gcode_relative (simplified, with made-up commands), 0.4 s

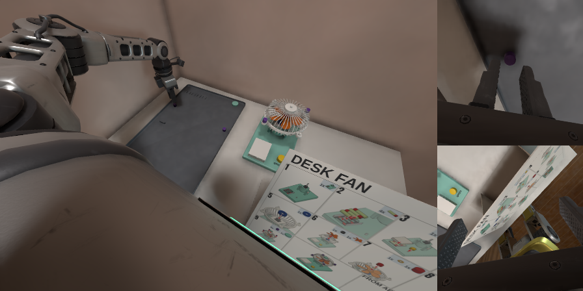R 325 -270 456, 0 0 -100, -58 -82 0, 110. L 461 520 55, 0 0 -100, -41 -91 0, 25. Base. Head 32 57. Camera 99 37 511, 46 29 -84, 53 -85 0

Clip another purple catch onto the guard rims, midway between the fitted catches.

T2 G91 G1 X0.0 Y0.2 Z-14.9
